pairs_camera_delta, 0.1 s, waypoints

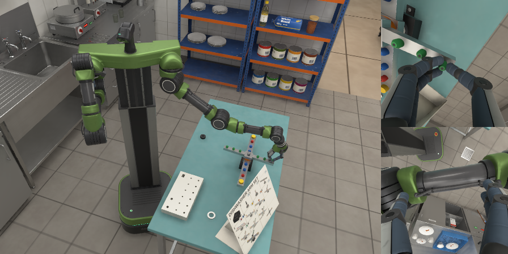R -496 -172 1543, -3 73 68, 16 67 -72, 126, tips 0 -75 146, 12 74 147, -12 74 147. L 533 210 1969, -22 70 68, 98 16 14, 3, tips 0 10 144, 12 -10 146, -12 -10 146. Base. Camera 2451, 3 -74 -68

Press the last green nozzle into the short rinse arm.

R: position x=+0 y=+0 z=+0 | L: position x=+1 y=+8 z=+7 rotation rx=+0.0 ry=-0.1 rz=+0.1 grip=-3 thumb thumb_x=+0 thumb_y=-14 thumb_z=-7 index index_x=+0 index_y=+11 index_z=-5 middle middle_x=+0 middle_y=+15 middle_z=-7 | base forward=+0 left=+0 turn_left=+0.0
